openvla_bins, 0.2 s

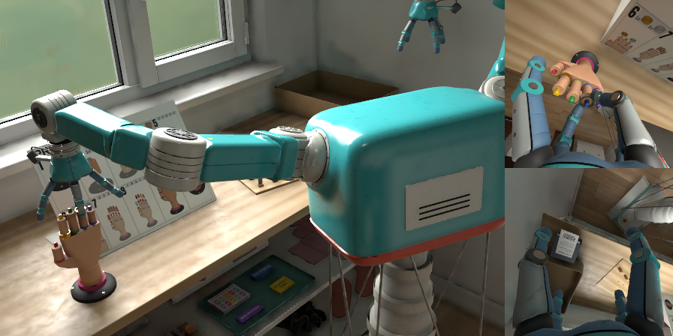R 497 -365 1660, 7 89 46, -93 22 -28, 126, tips 0 -73 123, 72 0 123, 0 72 123, -72 0 123. L -361 80 1180, 8 88 46, -41 -40 82, 18, tips 0 12 123, 78 0 120, 0 -19 124, -85 0 117. Base. Camera 797, -7 -89 -46

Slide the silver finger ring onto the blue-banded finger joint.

128 128 128 128 128 128 255 128 128 128 128 128 128 128 128 128 128 128 128 128 129 128 128 128 128 7 128 128 128 128 128 128 128 128 128 128 128 128 128 128 128
